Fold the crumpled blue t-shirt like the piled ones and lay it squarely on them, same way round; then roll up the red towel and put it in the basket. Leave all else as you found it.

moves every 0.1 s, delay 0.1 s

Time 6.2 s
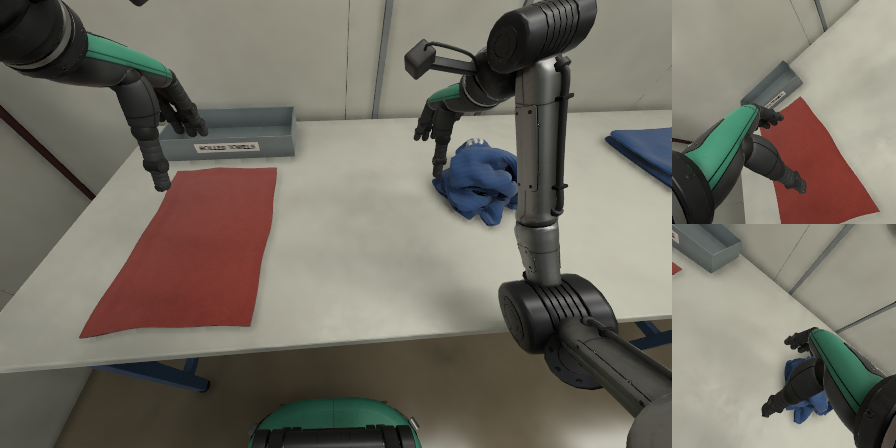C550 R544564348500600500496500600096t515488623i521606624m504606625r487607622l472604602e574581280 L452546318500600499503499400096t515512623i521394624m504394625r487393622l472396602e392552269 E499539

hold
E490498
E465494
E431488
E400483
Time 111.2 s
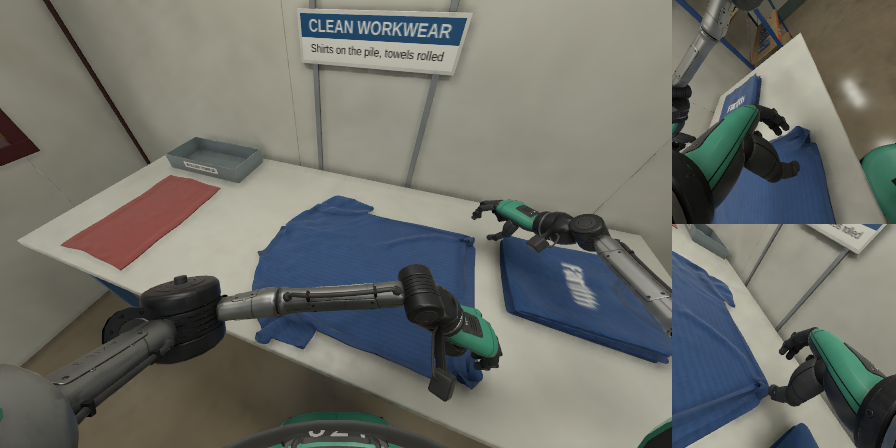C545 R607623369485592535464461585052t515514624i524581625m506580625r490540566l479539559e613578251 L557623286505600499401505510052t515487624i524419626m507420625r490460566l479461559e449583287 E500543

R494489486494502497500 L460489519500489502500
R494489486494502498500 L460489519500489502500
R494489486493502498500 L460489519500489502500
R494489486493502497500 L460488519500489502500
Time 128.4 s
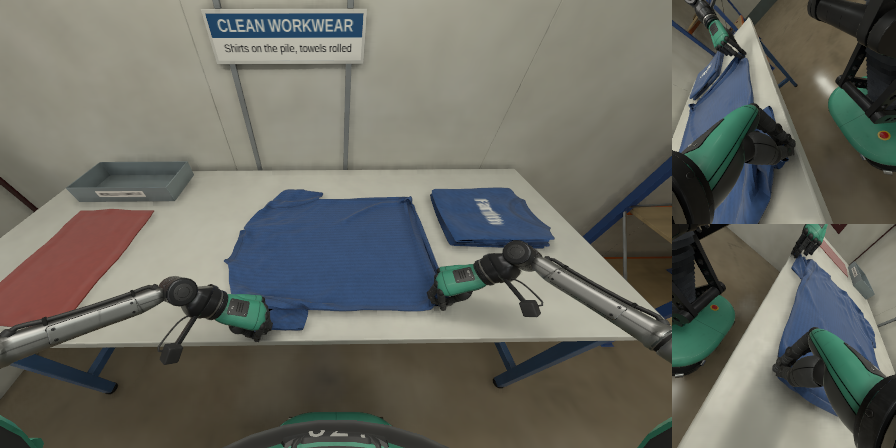C545 R570648323500600500400500508000t514544625i523545624m506555626r490541558l479540552e617574249 L455649304500600500400500495000t516461626i523455624m507450626r490460566l479461559e381564250 E500543

Lt506455472r500500497l501500497
Rr500501499l500501499 Lr500500497
Ll500500498
Rr500502499 Lr499500497l500500498
Ll500499498
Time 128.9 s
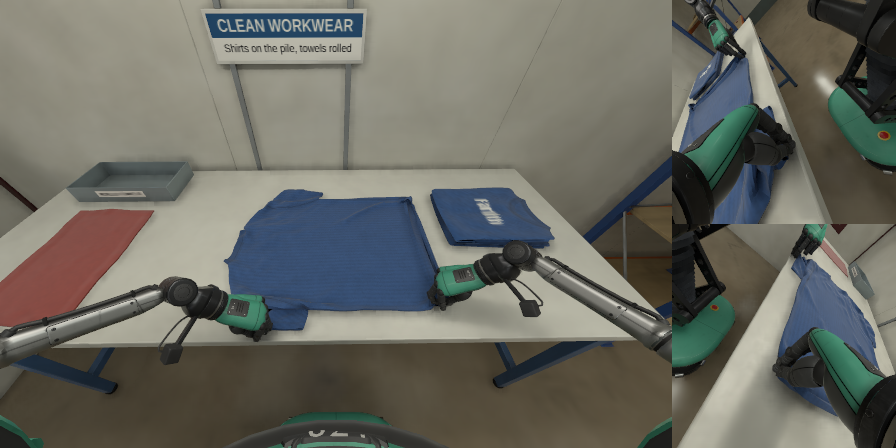C545 R570648323500600500400500508000t514544625i523545624m506555626r490542556l478542551e617574249 L455650304500600500400500495000t515459625i523456624m507450626r491460561l479461555e381564250 E500543

Lr500499497l500499498
Ll500499498
Lr500499498
Ll500499499
R501499500 L500500499r499499499l500499499
R501498500 L500498499
R502496500 L500495499r500499499
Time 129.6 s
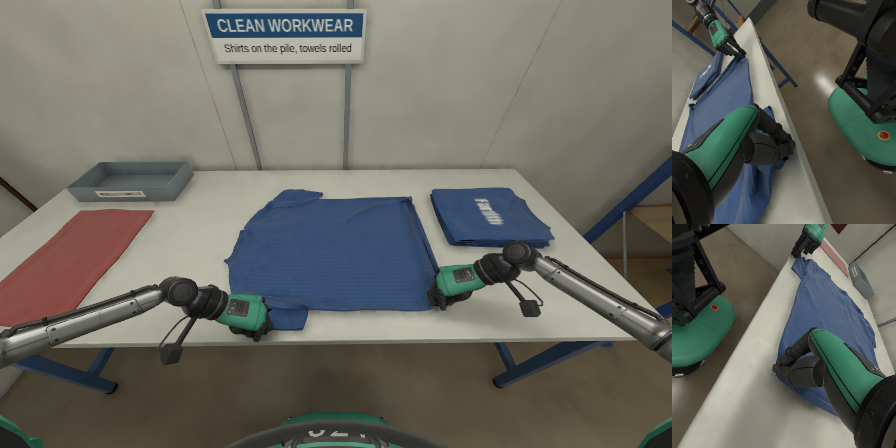C545 R570648323500600500400500508000t514544625i523545624m506555626r490543556l478542551e617574249 L455650304500600500400500495000t515459625i523456624m507450626r490459557l478459551e381564249 E500543

R503495499 L499492499500501500500r500499499
R503494499 L499491498
R504493499 L499490497
R504493500 L499489496
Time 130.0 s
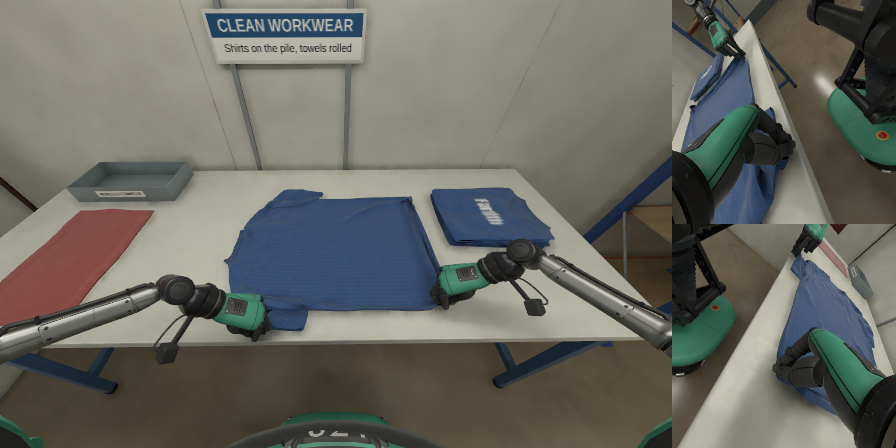C545 R571646323500600500400500508000t514544625i523545624m506555626r490543556l478542551e618572249 L454647303500600500400500496000t515459625i523455624m507450626r490457556l478459551e381562249 E500543

R504493500 L498490495
R504494500 L498491494
R505495500 L497492493
R505496500 L497492492
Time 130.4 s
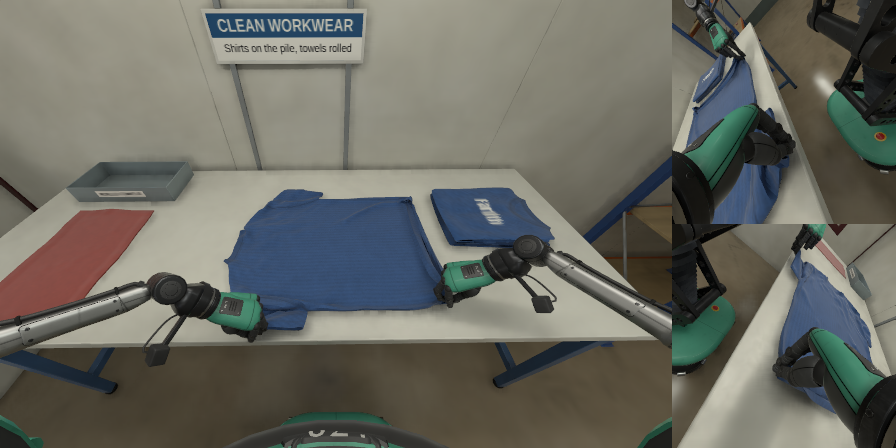C545 R573643323500600500400500508000t514544625i523545624m506555626r490543556l478542551e619571248 L454643301499600500400499496000t515458625i523455624m507450626r490457556l478459551e379559247 E500543

R505496500 L496492492
R504497499 L497492493
R504497499 L497493495
R503497500 L497494496
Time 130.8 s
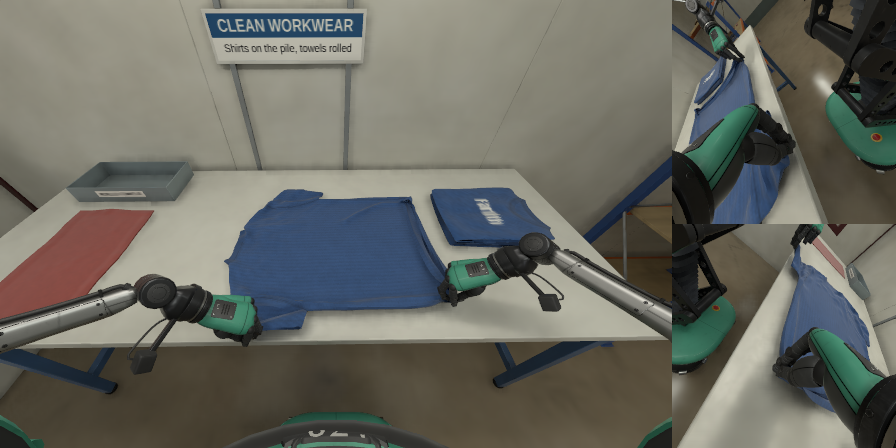C545 R575642323500600500400500508000t514544625i523545624m506555626r490543556l478542551e620570248 L452639298499600500400499496000t515458625i523455624m507450626r490457556l478459551e377555245 E500543

R502497501 L498496497
L499497498
R501499500
hold
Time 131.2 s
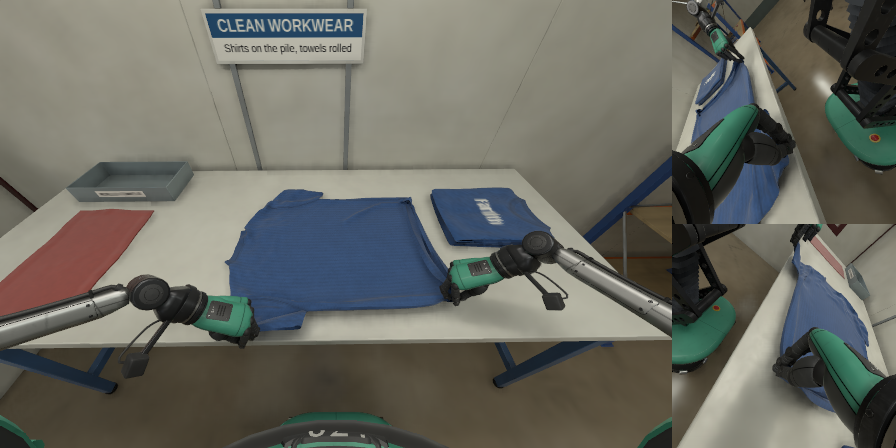C545 R576641323500600500400500508000t514544625i523545624m506555626r490543556l478542551e620569248 L451637296500600500400500496000t515458625i523455624m507450626r490457556l478459551e376553244 E500543

hold
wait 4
R500499500 L500497502500499500500
R500498501 L500494505
R500497502 L500491508500499500500
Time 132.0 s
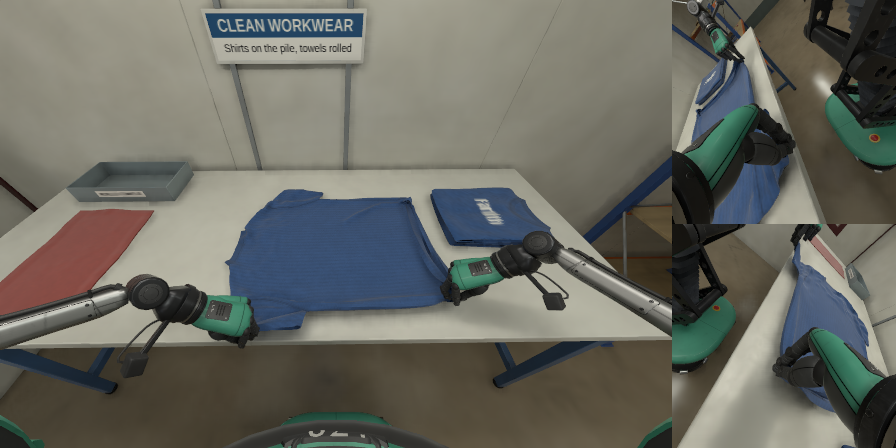C545 R576641323500600500400500508000t514544625i523545624m506555626r490543556l478542551e620569248 L451637297500600500400500496000t515458625i523455624m507450626r490457556l478459551e376552244 E500543

R500496502 L500489511500498499500
R499496502 L500487513500498499500
R499495503 L499486514500498500500
R500495503 L500485515500498500500
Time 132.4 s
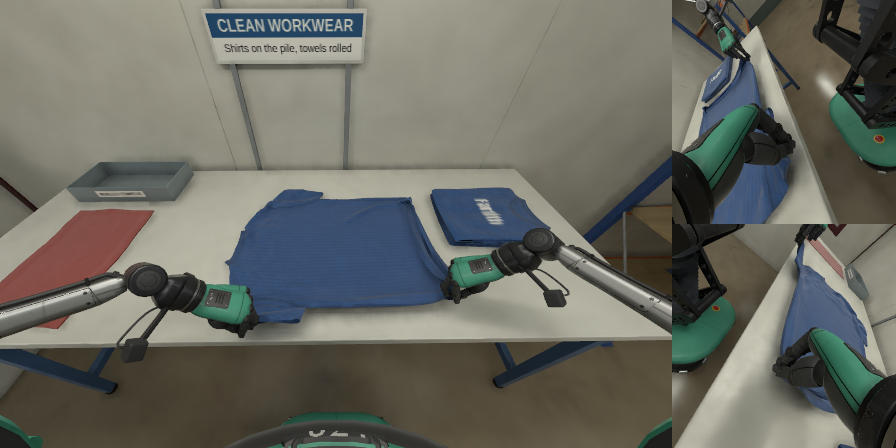C545 R576639324500600500400500508000t514544625i523545624m506555626r490543556l478542551e620569248 L451632301500600500400500493000t515458625i523455624m507450626r490457556l478459551e376552245 E500543

R500495503501501500500 L500486516500498500500
R500496504 L500487517500498500500
R500496504 L500488517500497500500
R499496504 L500488517
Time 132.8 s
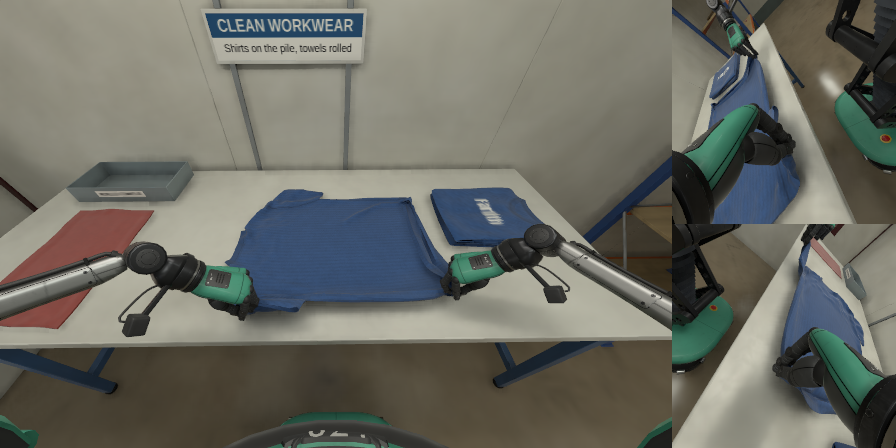C545 R576637325500600501400500508000t514544625i523545624m506555626r490543556l478542551e620568249 L451627308500600500400500490000t515458625i523455624m507450626r490457556l478459551e377553247 E500543

R499496503500501500500 L500488518500498500500
R500496503 L500489518500498500500
R500496504500501500500 L500489517500498500500
R500497504 L500490516
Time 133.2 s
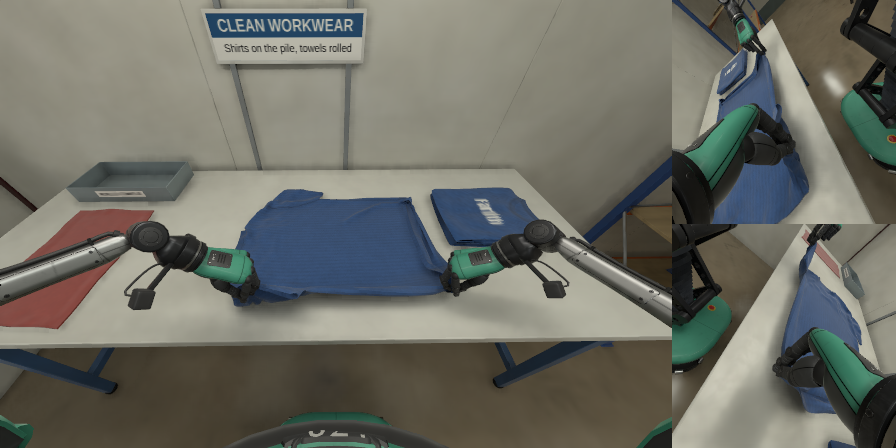C545 R576635327500600501400500509000t514544625i523545624m506555626r490543556l478542551e620569250 L451622316500600499401500487000t515458625i523455624m507450626r490457556l478459551e379555251 E500543

R500497503500501500500 L500492515500499500500
R500497502 L499494511
R500498502500501500500 L499496507501499500500
L500498503
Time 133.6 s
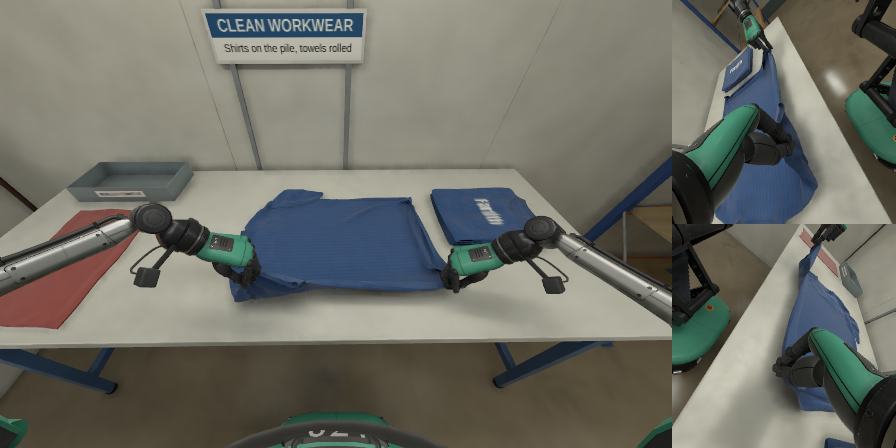C545 R575634328500600501401500510000t514544625i523545624m506555626r490543556l478542551e620569250 L451618322500600499401500485000t515458625i523455624m507450626r490457556l478459551e380557254 E500543

L500499501
hold
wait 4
B502500500
B508500501
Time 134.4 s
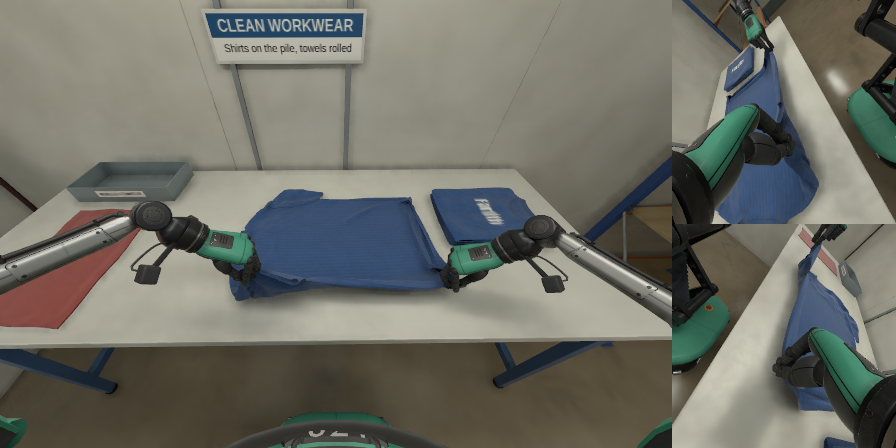C545 R575634329500600500401500511000t514544625i523545624m506555626r490543556l478542551e620569251 L451618323500600500401500485000t515458625i523455624m507450626r490457556l478459551e380557254 E500543

Rm498476485 B517500501
B526500502
L500501504499500500500 B532500503
B533501503
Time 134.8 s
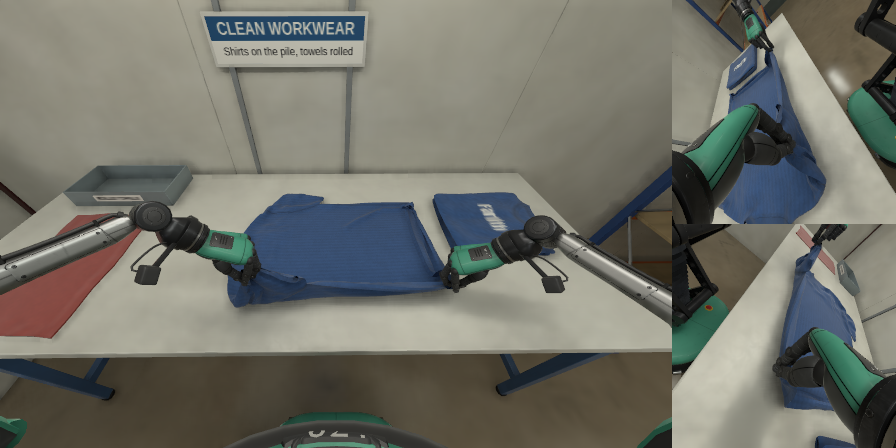C545 R576634329500600501401500511000t514544625i523545624m506555626r490543556l478542551e620569249 L451618323500600500401500485000t515458625i523455624m507450626r490457556l478459551e380557254 E500543

L500500501 B531501502
B526500502
B518500502
hold
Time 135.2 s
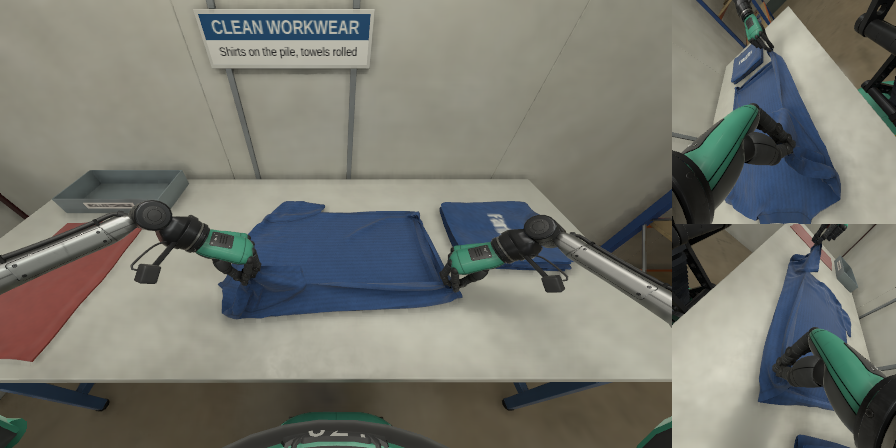C545 R576634328500600500401500511000t514544625i523545624m506555626r490543556l478542551e620569249 L451618323500600499401500485000t515458625i523455624m507450626r490457556l478459551e381557253 E500543

hold
hold
hold
R500500501
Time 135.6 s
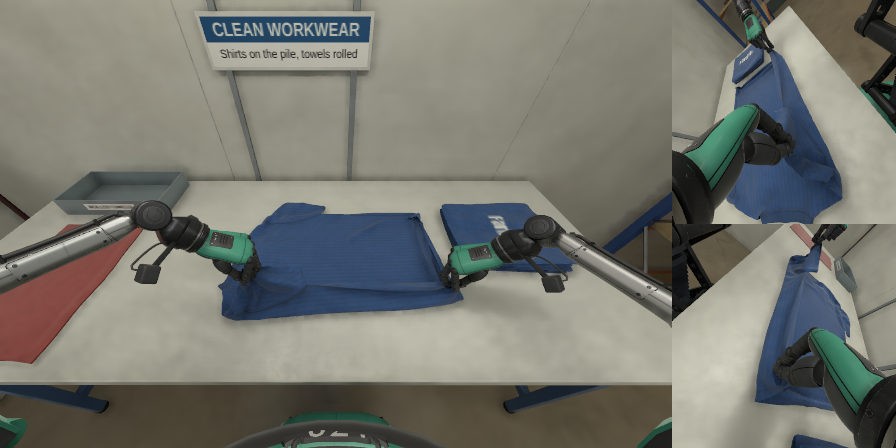C545 R576634329500600501401500511000t514544625i523545624m506555626r490543556l478542551e620569251 L451618323500600500401500485000t515458625i523455624m507450626r490457556l478459551e380557255 E500543

hold
hold
hold
hold
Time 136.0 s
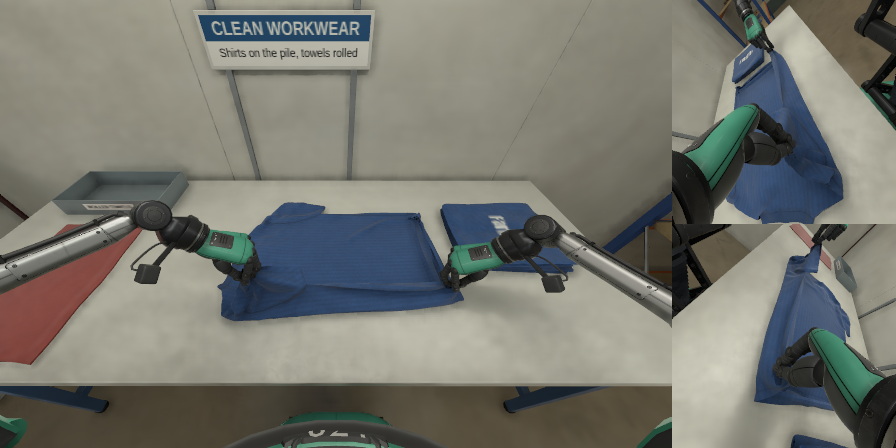C545 R575634328500600500401500511000t514544625i523545624m506555626r490543556l478542551e620569250 L451618323500600500401500485000t515458625i523455624m507450626r490457556l478459551e380557254 E500543

hold
hold
hold
hold
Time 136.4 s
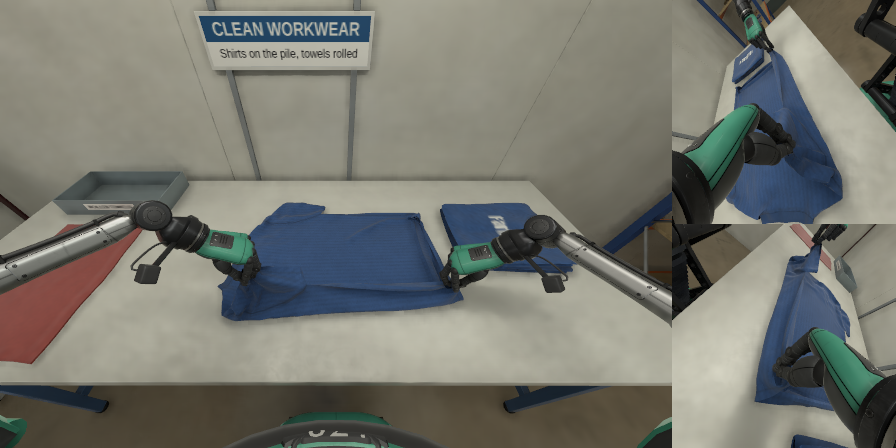C545 R575634329500600500401500511000t514544625i523545624m506555626r490543556l478542551e620569250 L451618323500600500401500485000t515458625i523455624m507450626r490457556l478459551e380557254 E500543

R500499500 L500499500
Re502503500 Le499503500
R500499500e504505499 L500499500e498506500
Re505507499 Le497509500
